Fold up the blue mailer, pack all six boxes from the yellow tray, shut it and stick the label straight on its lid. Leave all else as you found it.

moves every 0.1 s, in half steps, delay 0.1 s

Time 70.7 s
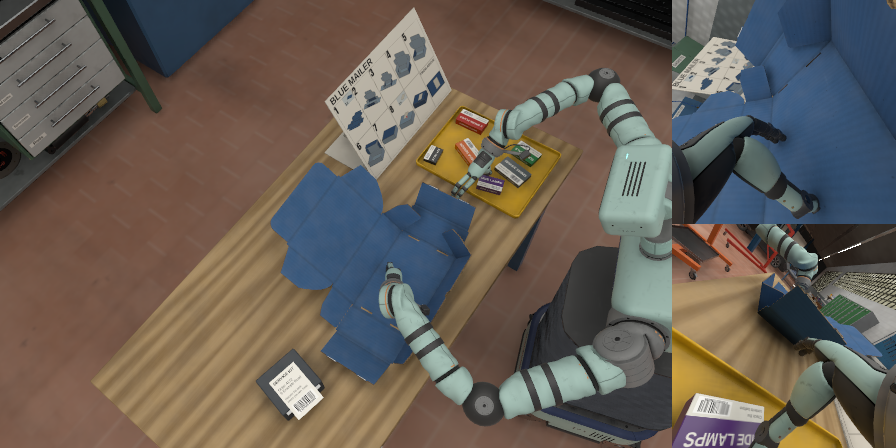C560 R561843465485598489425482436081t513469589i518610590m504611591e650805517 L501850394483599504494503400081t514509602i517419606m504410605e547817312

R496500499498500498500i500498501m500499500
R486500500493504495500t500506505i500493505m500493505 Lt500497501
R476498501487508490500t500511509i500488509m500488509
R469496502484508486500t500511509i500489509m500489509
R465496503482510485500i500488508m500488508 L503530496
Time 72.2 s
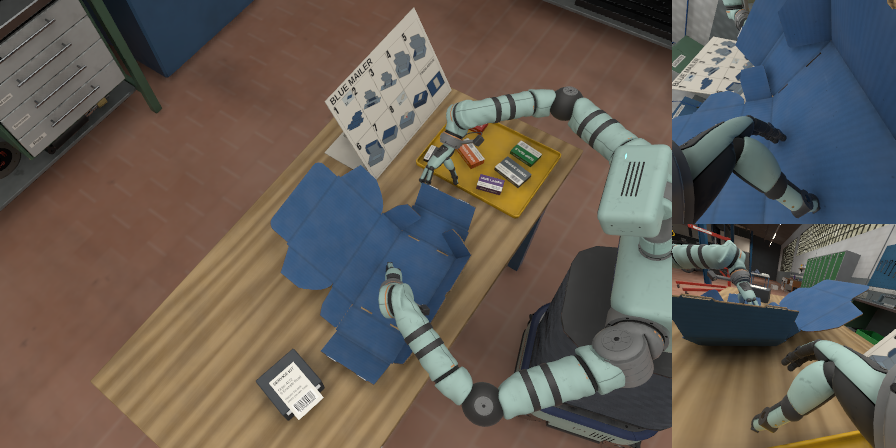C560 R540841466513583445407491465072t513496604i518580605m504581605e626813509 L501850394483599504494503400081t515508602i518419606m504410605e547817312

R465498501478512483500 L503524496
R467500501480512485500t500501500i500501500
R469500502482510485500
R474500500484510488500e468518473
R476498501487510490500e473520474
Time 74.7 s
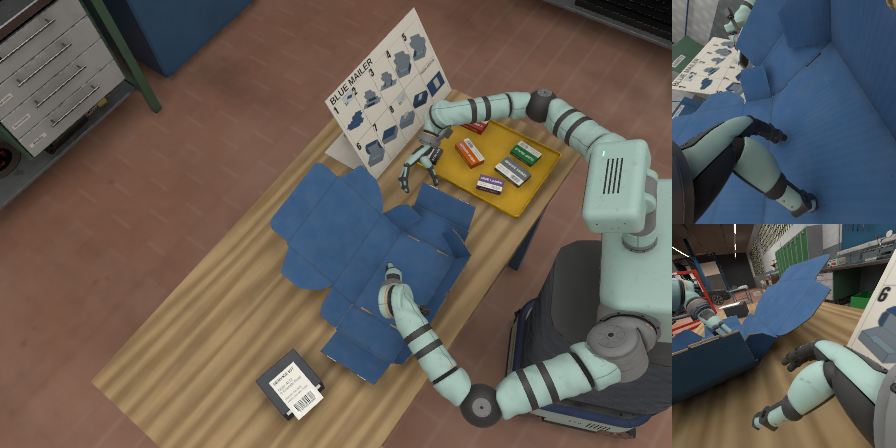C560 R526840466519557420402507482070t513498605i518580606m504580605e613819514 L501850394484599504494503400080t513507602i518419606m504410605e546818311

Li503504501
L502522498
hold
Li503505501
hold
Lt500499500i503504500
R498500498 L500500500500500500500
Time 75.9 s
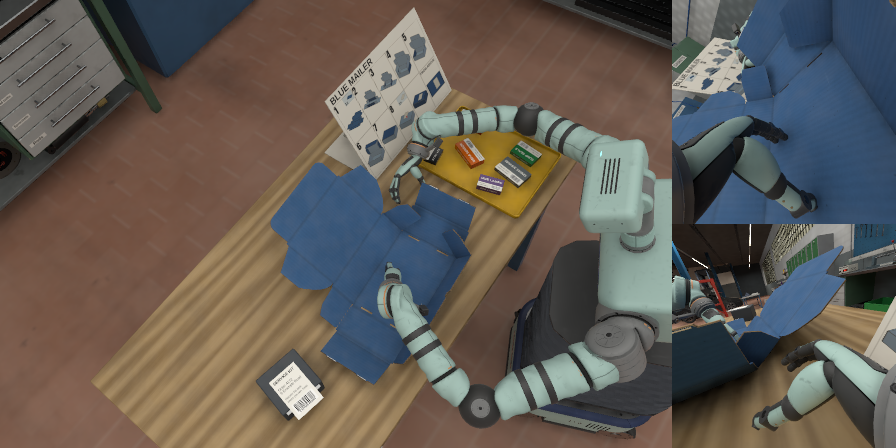C560 R519845461521554419403500475070t513498605i518580606m504580605e606825508 L501850394484599505494504400079t513507602i520420606m504410605e546818311

R449510430498494500500 Lt500503501i499503500
R458502429501496496500
R471498435503498496500 Li498503500
R493496452
R512492471502500498500 Li498503501
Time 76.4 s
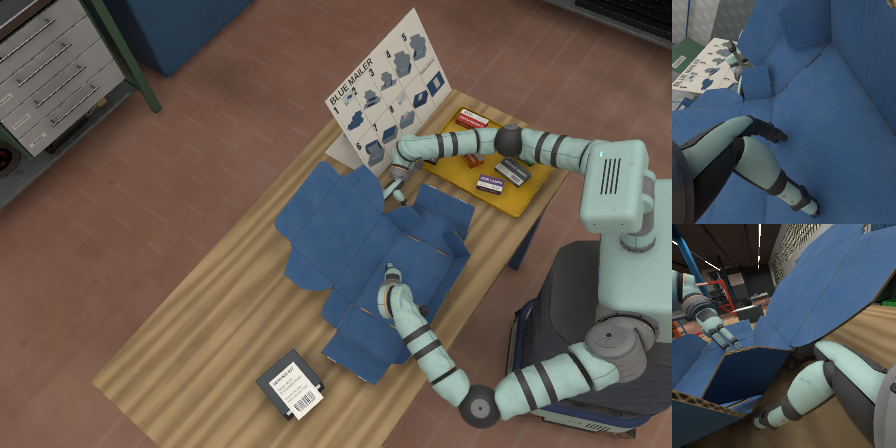C560 R507848444527552419405499468070t513498605i518580606m504580605e591828492 L501850394484599505493504400081t513511603i519421606m504410605e546818311

R522490485
R522488489
R515492492
Li499501500
hold
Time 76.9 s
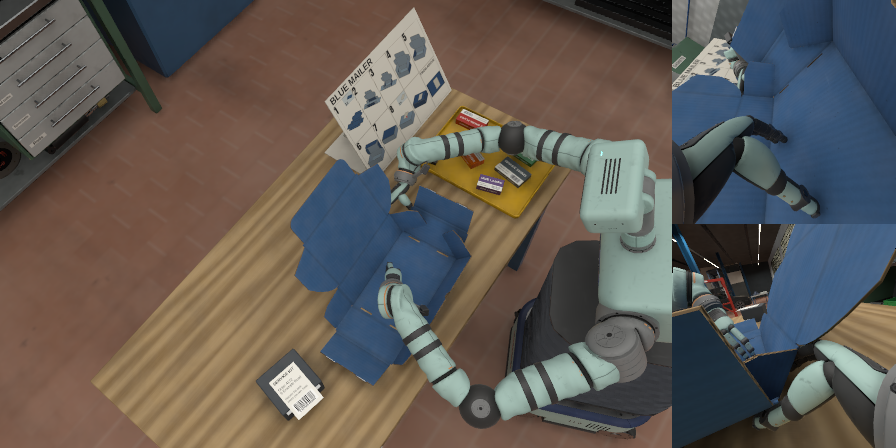C560 R511846440527553419405500468070t513498605i517581605m504580605e593829495 L501850394484599505493504400081t513511603i517422607m504410605e547818311

Ri501499500 Li499500500
L502498500t500501500i500499500
L507476497499492494500t500506497i500490498m500494497
Rt500500499 L513446494498482486500t500511494i500480493m500488493
L523430495499476482500t502515491i500475488m500484490
Rt500500499 L533428499501472482500t499515488i501476484m500487490
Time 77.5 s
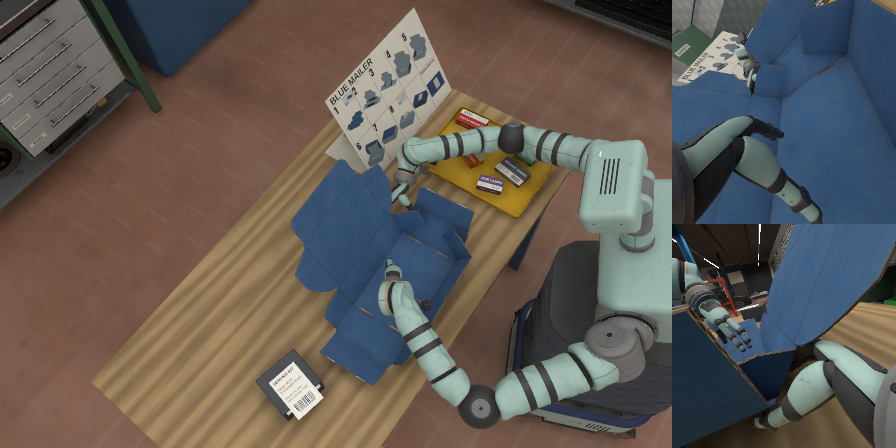C560 R511846439527552419405500468070t513498604i518580605m504580605e593829495 L503843393491600503503503400081t513518599i517408603m504402601e546814310

Rt500500501 L538430501501470482500i501485488m500490492
Rt500500501 L544432504503470482500
L547444509504470484500t500502498
L545458509506470489500t501501499
L539470508509472491500
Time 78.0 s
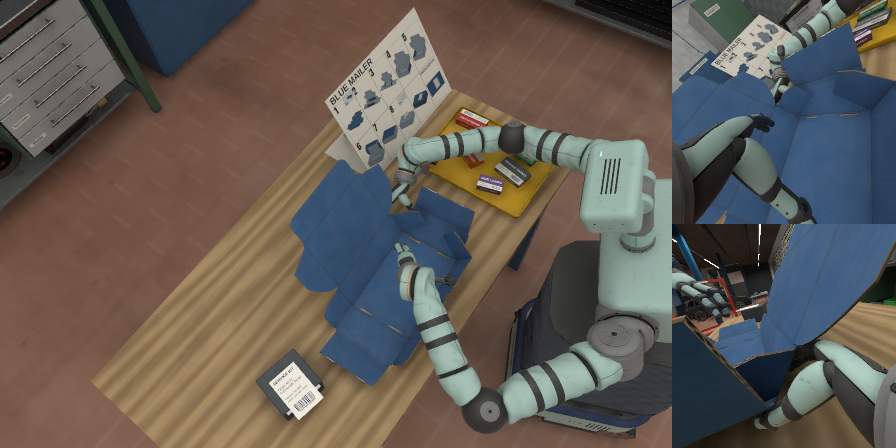C560 R511846440527552419405500468070t512498605i518581605m504580605e593829495 L514826395505600505532503405081t512531589i518390590m504390591e546802306

L535480507511474494500
L535486507513474496500
L535488507515474496500
L533490507515472496500
L533490509517470494500
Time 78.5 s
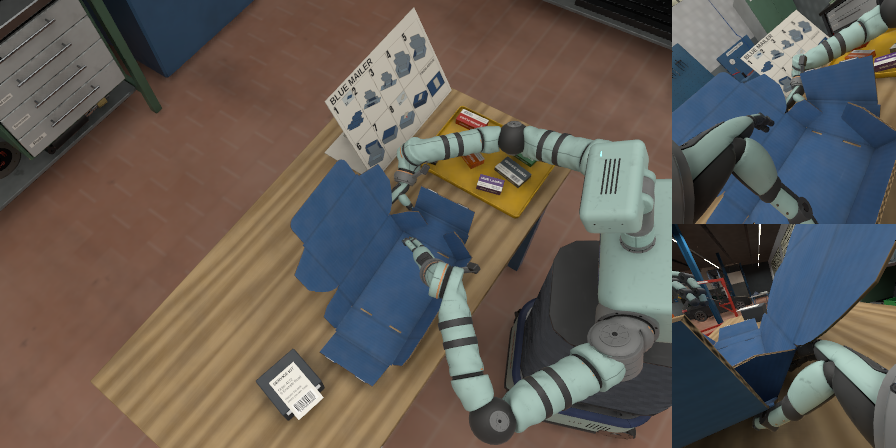C560 R511846440527552419405500468070t512498605i518581605m504580605e593829495 L524821397507598518556511418081t513531589i518390590m504390591e549798300

L533492509519470495500
Rt501501499 L533492507519472497500
L531492507519474497500
L529494506521474497500
Rt500499500 L527494506521476497500
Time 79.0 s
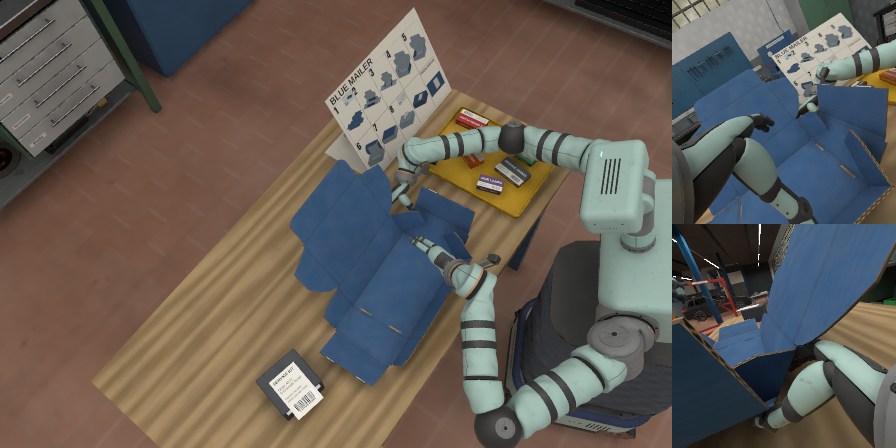C560 R511846440527552419405500468069t513499604i518580605m504580605e593829495 L531820400503594535575521437081t513531589i518390590m504390591e551797296

L525494506521478497500
L521496505520482499500
L518496503520486501500
L514498502518488503500
L510500501518492503500
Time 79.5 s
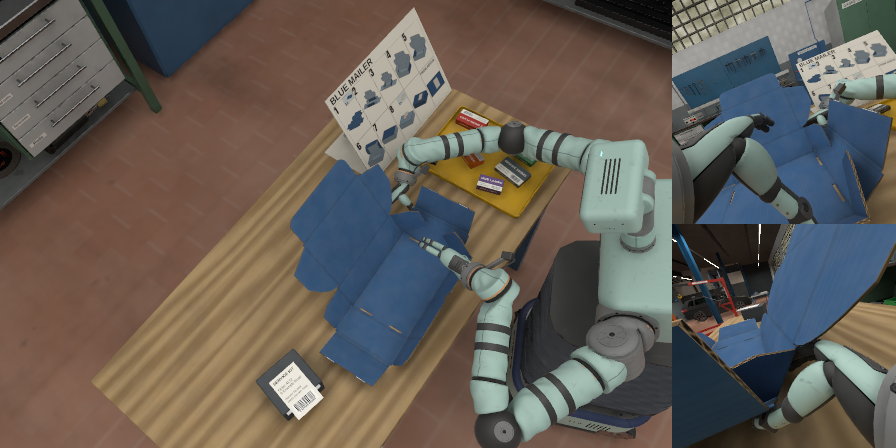C560 R511846440527552419405500468070t513497604i518580605m504580605e593829495 L537818402495584554586531459081t513531589i518390590m504390591e551801295

L504512501517496509500
L502530502516500514500
L500542502516500518500
L500546502513500520500
L502532502508500513500
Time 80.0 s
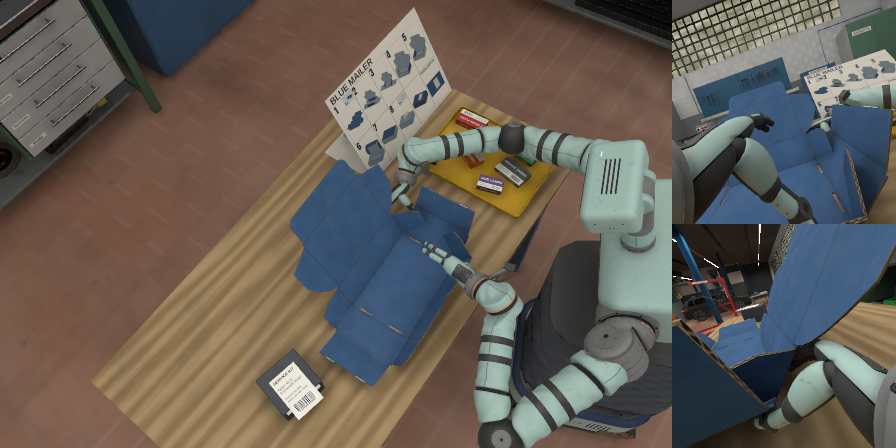C560 R511846440527553419405500468070t513497604i518580605m504580605e593829495 L537826403484573566582547467081t513531589i518390590m504390591e554815293

hold
R502496500
hold
L500498502
R511496495500502502500 L480504515500500502500e490500513
R519494493 L457512530497502504500
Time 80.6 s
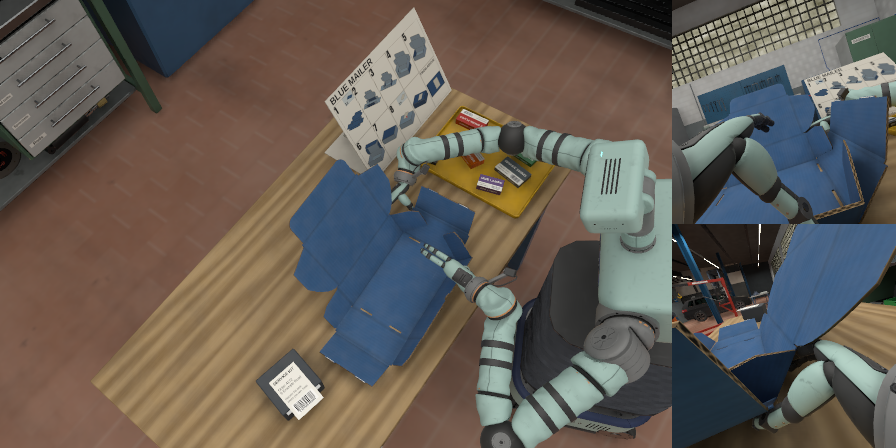C560 R511846440527552419405500468070t513497604i518580605m504580605e593829495 L537829403482571568580551469081t513531589i518390590m504390591e556822293

R522494491 L459510530
R522496487500500500500i500498500 L473506522
R520498487 L482506516t495499501
R518500488t500501501i500496501 L484508512t493499501
R514500490500502498500i500495501 L491508509
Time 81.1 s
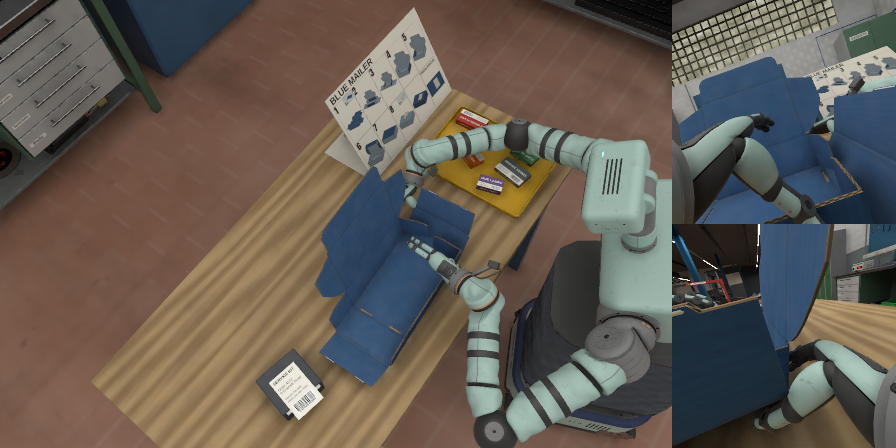C560 R516845437525553419405499470072t513498604i518584604m504580605e597830498 L528830409482573567580550466081t517532588i518390590m504390591e553821298

R510498487501508494500i500494501 Lt492499501
R506496489503514490500i500493501 Lt491499501
R505496491504520488500i500492502
R506494489502524486500 L495502503t493499500
R506494487502524484500i500490502e503464519 L497500504501500504500t494499500
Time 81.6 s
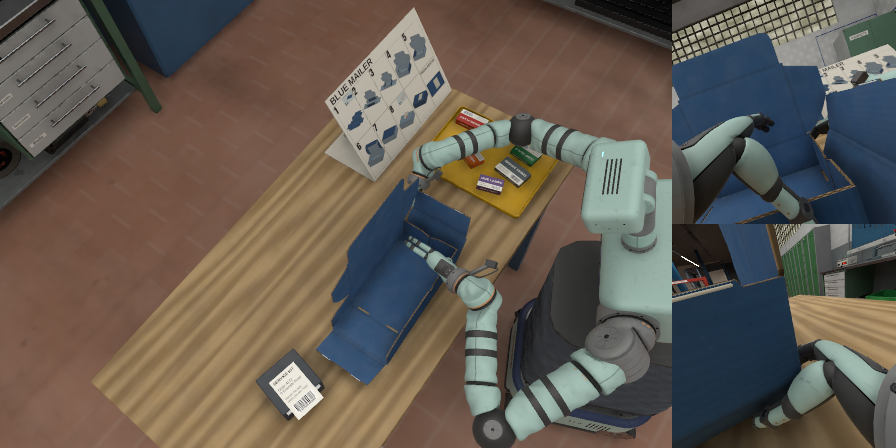C560 R517845435519552417402506481072t513498605i518584604m504581605e600828502 L527831410482572567580550466081t512531589i518390590m504390591e552822299

R506494487503526482500t500502500i500492501m500498500e500458516
R506492485503530482500t502506501m500497500 L498500502t497499500
R504492484500530484500t503506501
R504492484498526486500 Lt500499500
R506492487499516492500 Lt502500500
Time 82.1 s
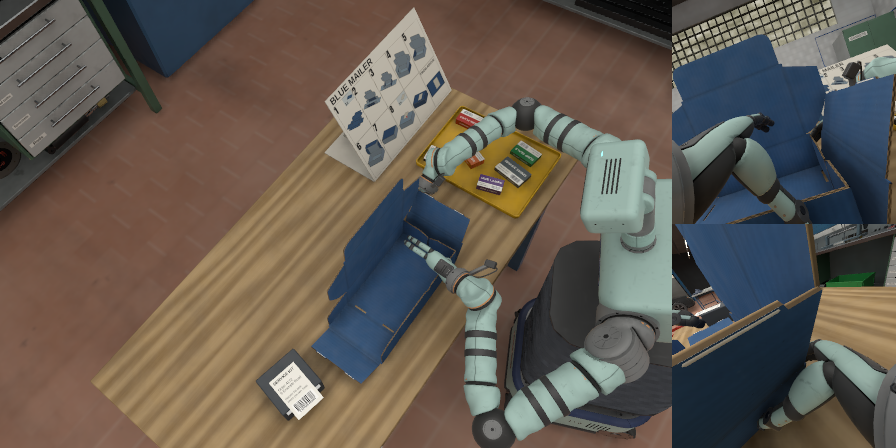C560 R517843433505552415402519506069t508500605i518583605m504581605e602818507 L527831410482572567579551466081t508531589i518390590m504390591e552821299

Lt503500500
R503496492500502498500 Lt503500500
Lt504500500
hold
Lt504500500
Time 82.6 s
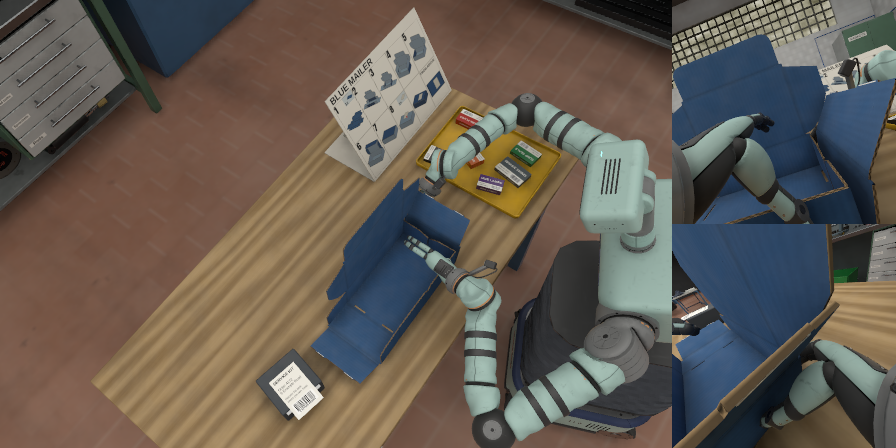C560 R517843432499552414404524515067t506503605i518582605m503582605e602815508 L527831410482572567579551466081t510531588i518390590m504390591e553821299

R500498498500494500500 Lt504500500
R496498501500484500500 Lt504500501
R493498505500476502500 Lt504500501
R493498507500472502500
R493496509500470502500 Lt501500500
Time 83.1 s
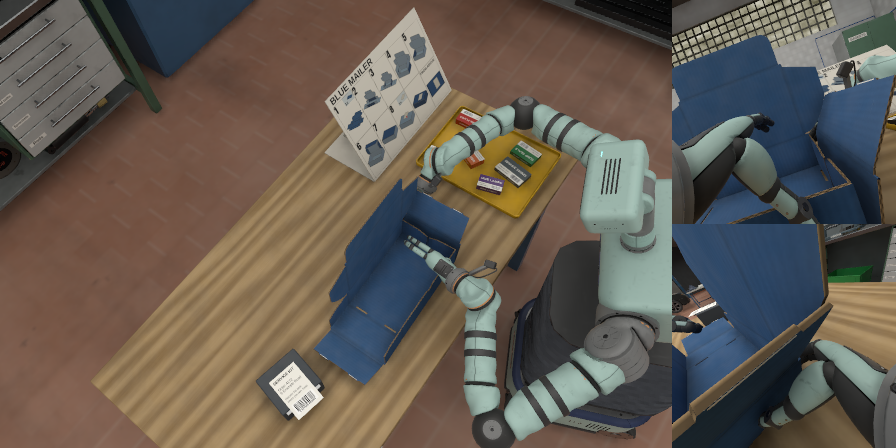C560 R516843433506552415403523507067t508502605i518582605m503581605e600817506 L527831410482572567579551466081t514531589i518390590m504390591e553822299

R493496509500472502500i500494501m500497500
R495496505498478502500t502502500i500495501 Lt499500500
R499496504498486500500t501500500i500497501 Lt498500500
R502496502500492500500t500499499
Rt500498499i500498500 Lt498500500
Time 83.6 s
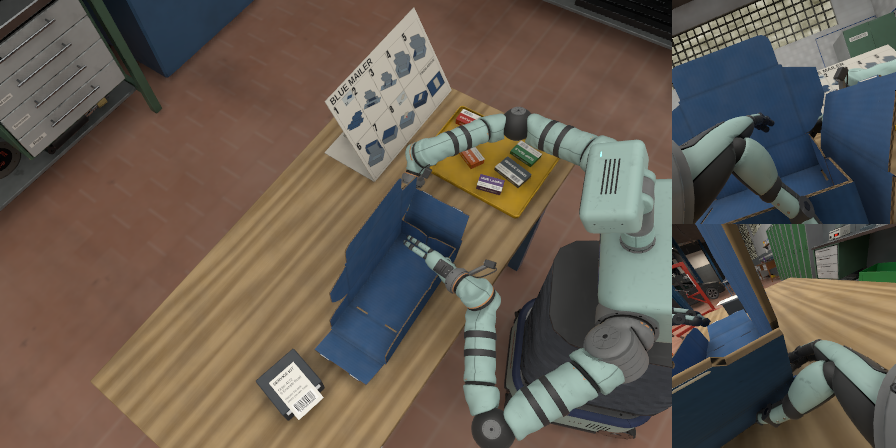C560 R514843436526551418404522483064t511503605i518580605m504578605e595821501 L527831410481572567579552467081t515531589i518390590m504390591e553822299

R502498498m500501500 Lt498500500
Rt501498500i500499500 Lt498500500
Rt502499500i500498500 Lt498500500
Rt502499500
Ri500498500
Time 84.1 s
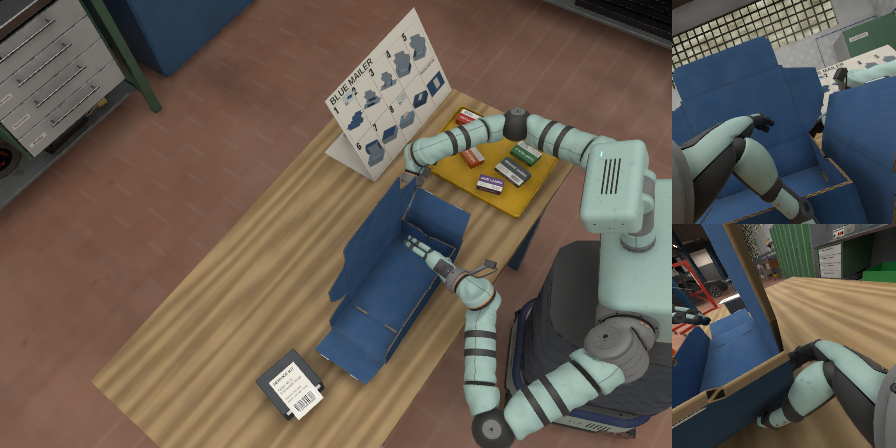C560 R514843436527551419404522481067t511500604i518580605m504578605e595821500 L527831410481572567579552467081t513531589i518390590m504390591e553822299

R500496500t501499500
R498496502500498500500 Lt498499500
R496498501500496500500
R493498503500494500500
R495496503
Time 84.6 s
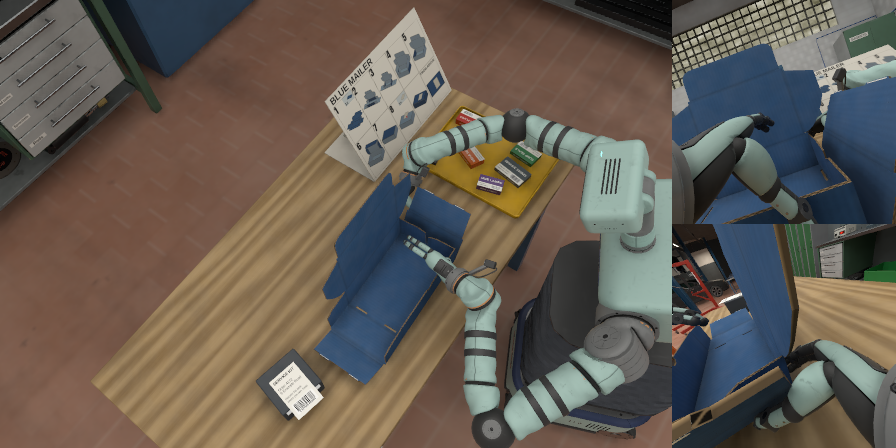C560 R514843436528551419404522481068t512499604i517580605m504578605e594821499 L527831410481572567579552467081t512531589i518390590m504390591e553822299

hold
hold
Lt500500501
hold
R504496499 Lt501500500
R507494497
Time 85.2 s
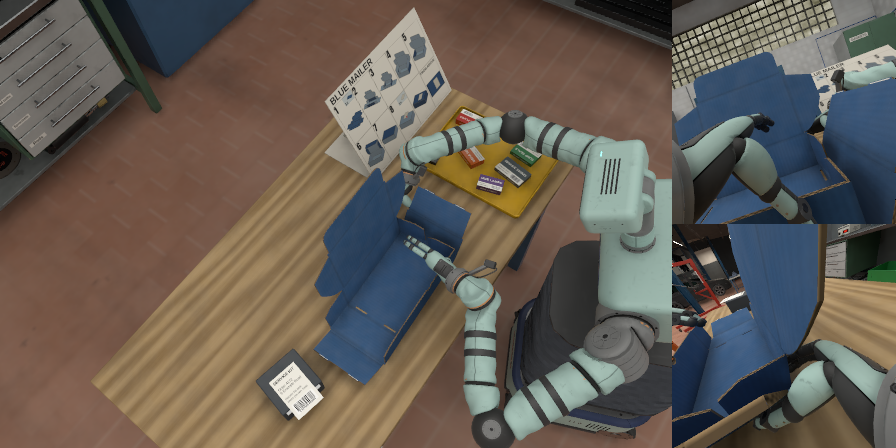C560 R513843437530551420405522478069t512498604i517580605m504578605e593821498 L527831410481572567579552467081t512531589i518390590m504390591e553822299

R507492497
R504494499500498500500
hold
hold
R505496495500512500500
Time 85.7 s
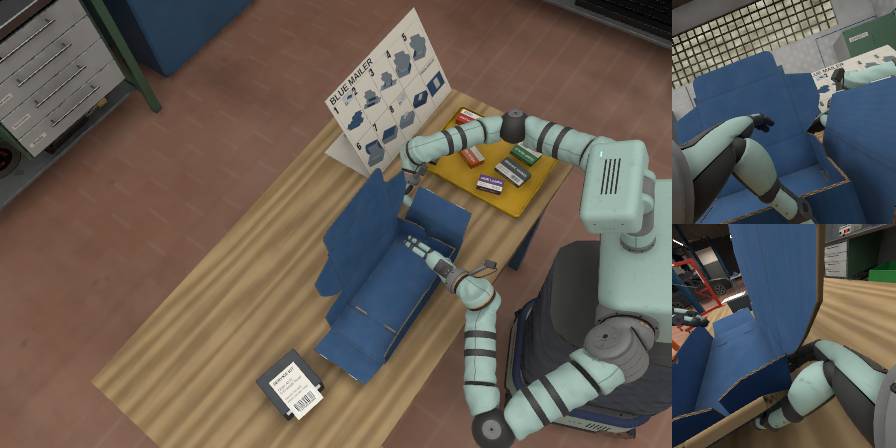C560 R513843437530551420405522478069t512498604i517581605m504578605e593821499 L527831410481572567579552467081t513531589i518390590m504390591e553822299

R505496493500524498500
R505496491500528498500
R505496491500530498500
R507496491500526498500
R510496489500518498500 Lt501500500
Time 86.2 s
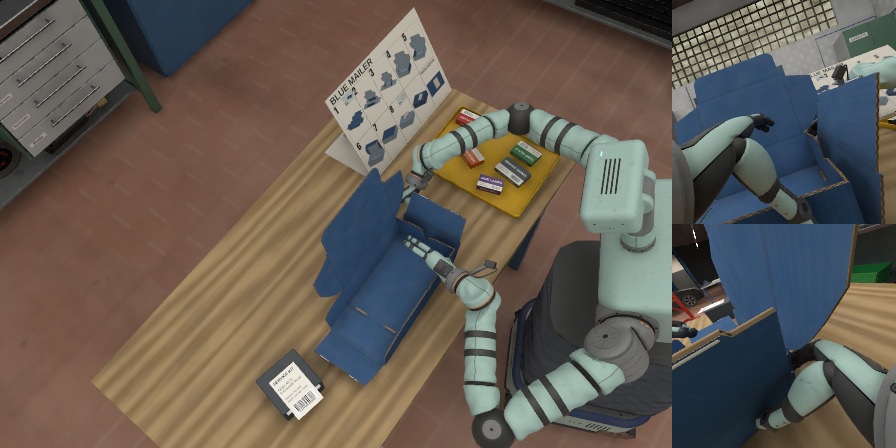C560 R513842435514551415403523498069t511498604i517580605m504578605e597819504 L527831410481572567579552467081t512531589i518390590m504390591e553822299

R510496489500510500500
R512496490500504500500
R514496488500502500500
R514498488500502500500
R510498489500508500500e500488502
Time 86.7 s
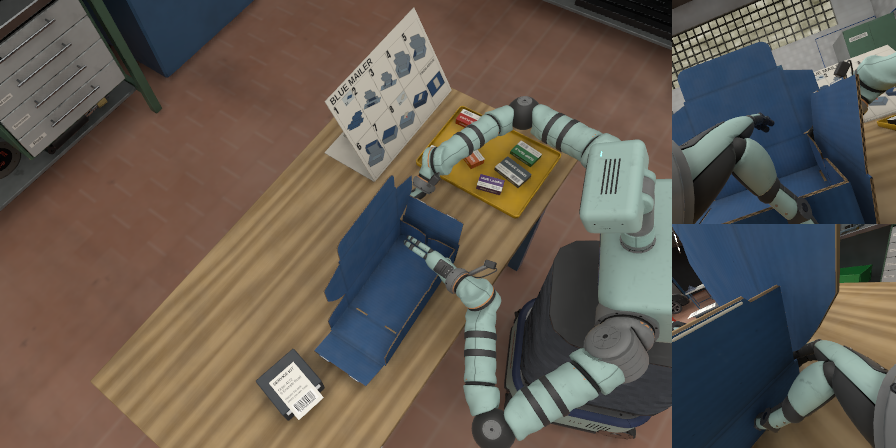C560 R515842433506551414403524508070t511498604i517582605m504580605e600816506 L527831410481572567579552466081t513531589i518390590m504390591e553822299

R508498489500512500500
R507498491500508500500
hold
hold
R503498494500500498500 L504494503509506509500
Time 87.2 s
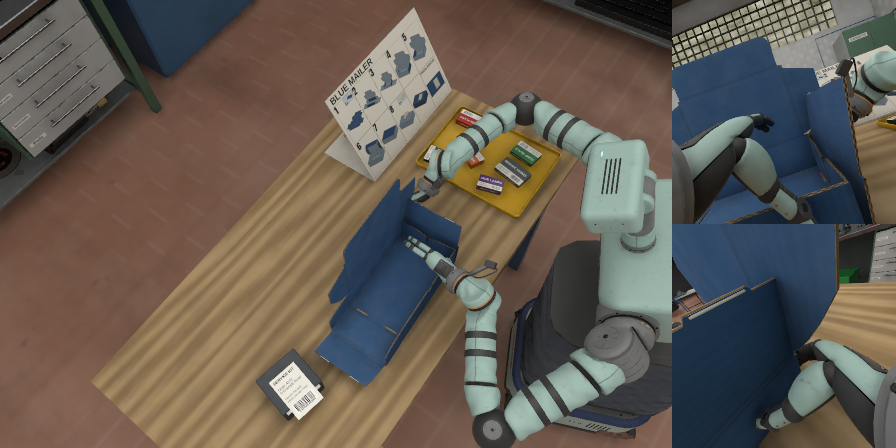C560 R516842432500551414404524514071t511499604i517582604m504581605e601813507 L527831410481572567579552466081t513531589i518390590m504390591e553822299

L506488503516512516500
R505498493500502500500 L508486503519516521500t501500500
L510486503523518524500t502500500
R505498495500502500500 L509486505523520524500
L509486507523522524500t502500500
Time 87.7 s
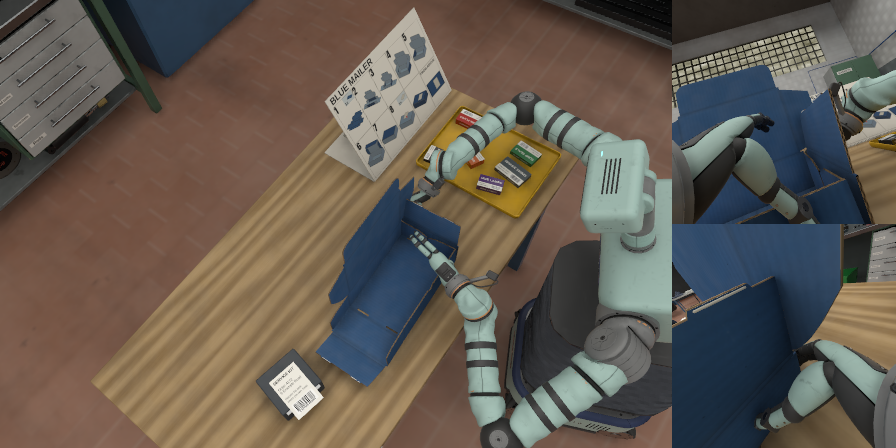C560 R516842431499551414404524516071t511498604i517582604m504582605e601813507 L529828411481558580564569466081t514531588i518390590m504390591e557828295

R503498492500502500500 L509490507517524521500
L509494507511524520500t501500500
R505498495500502500500 L511496508508526517500t499500500
R505498493 L511498508504528515500t498500500
R505498493500502500500 L513498510500530514500t497500500
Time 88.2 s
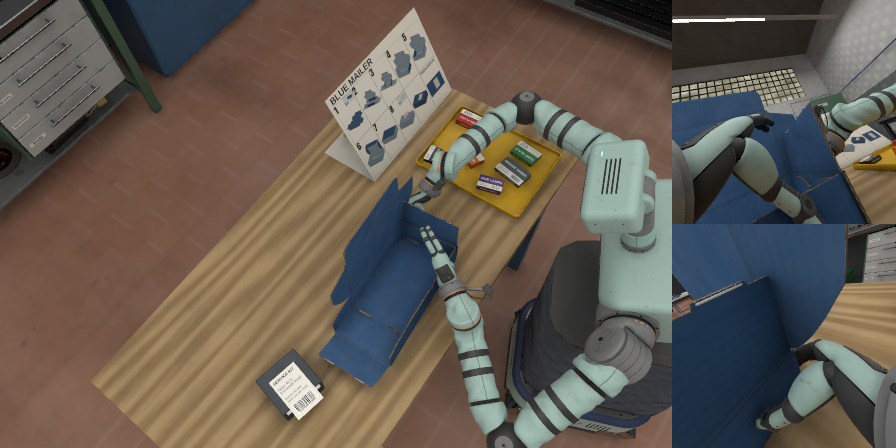C560 R516842431496551414405524518071t511498604i517583604m503582605e601813508 L532826412492546588543581461081t518532588i518390590m504390591e561834294

L514498512498534514500t496500501
R505498495500502498500 L514496512498536514500
R505500493500504498500 L515498510496536512500t494499501
L515498510496534512500t495499500
R503498492500502500500 L515496510497532510500t495499500e478486527
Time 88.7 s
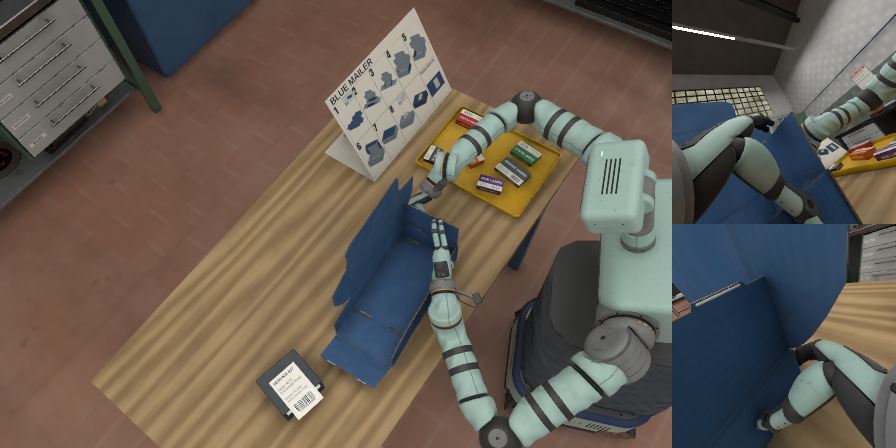C560 R516842431495551414405524521072t509498604i518583604m504583605e601812508 L537826414515550585519583448081t519532589i518390590m504390591e557827296

L513496510497528510500t491499500e480490529
L511498510497522508500e482492528
L507498509499514504500t489499501
L503498507t491499501
Lt490498501
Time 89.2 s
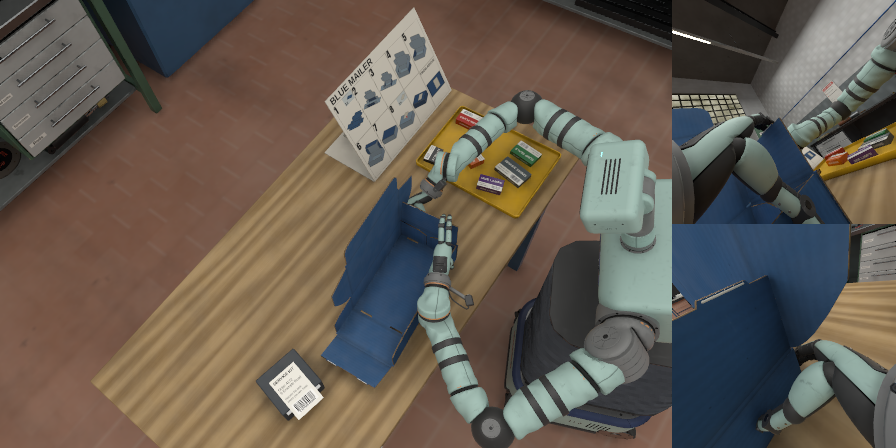C560 R516842431494551414405524521073t509498604i517583604m503583605e601812508 L540826415528554579505582443081t516532588i518390590m504389591e553823300

Lt491498500
L499500506500500502500t490498500
L499504510490492501500
L496506514482484497500
R505500493 L494506513479480495500
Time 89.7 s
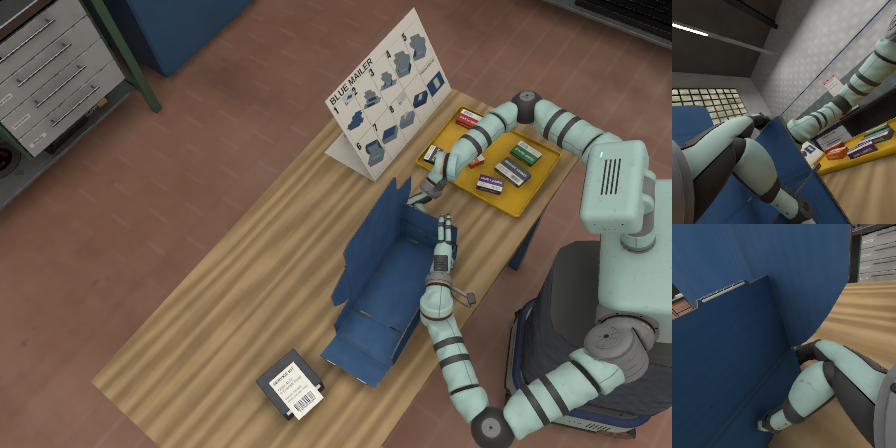C560 R516842431494551414405524521073t508498604i517584604m503584605e601812508 L539826416524559577509578438081t514532588i518390589m504389591e552820299

L490508511481478493500t493498501
L489506506487476494500
L487506504491476493500i497504504m498501501
L486506502493478491500t496499501i496506505
L484506500495478489500i496507506m497502501
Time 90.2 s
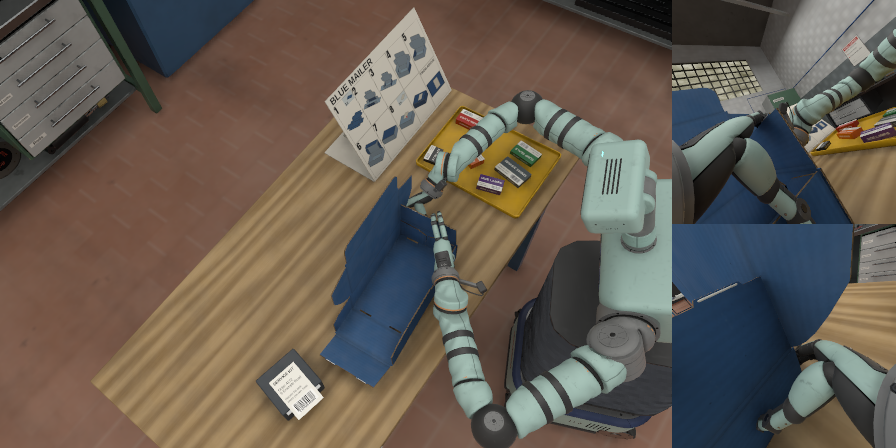C560 R516842431494551414405524521073t508498604i518584604m504584604e601812508 L537828417511567573529568433081t511531588i520385586m505388590e550806298

L484508498495478489500t497499501i496508506
L484510498495476489500t498499501i496508506m497503502
L486508498495474489500i497508506
L488506498495476491500
L488508498494476489500t498499500m498502501
